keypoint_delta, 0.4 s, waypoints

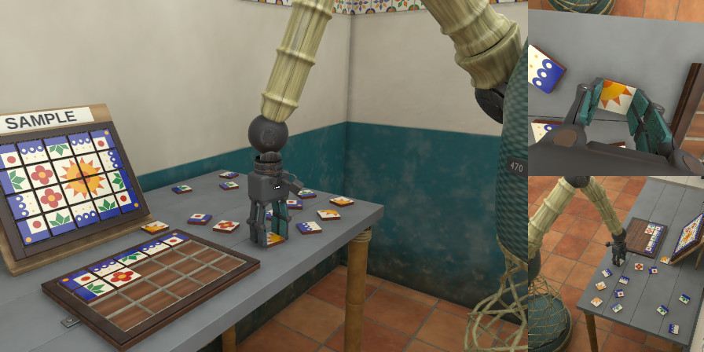R 7 389 860, 0 100 0, -79 0 -61, 49. Base. Camera 410, 0 28 96, 100 1 0

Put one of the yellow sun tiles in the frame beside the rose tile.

R500492500493500495505500504 B500500500
